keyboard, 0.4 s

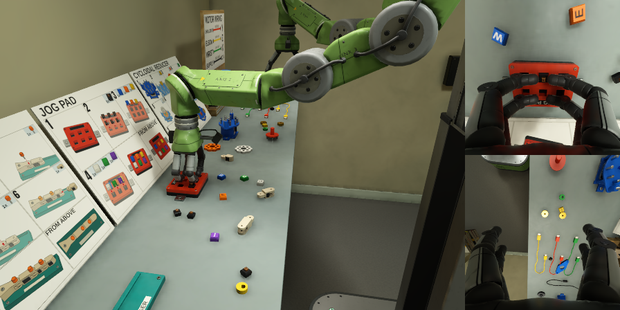R 204 240 1339, 0 100 0, -100 0 8, 126, tips 18 -74 147, 18 74 147, -18 74 147, -18 -74 147. L -117 421 816, 0 100 0, -19 0 -98, 11, tips 19 14 130, 18 -13 130, -18 -13 130, -18 14 130. Base. Camera 445, 0 40 92, 100 1 0

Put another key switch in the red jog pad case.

L> r16 s2 z7 thumb 0 3 1 index 0 -3 0 middle 0 -3 0 ring 0 3 0
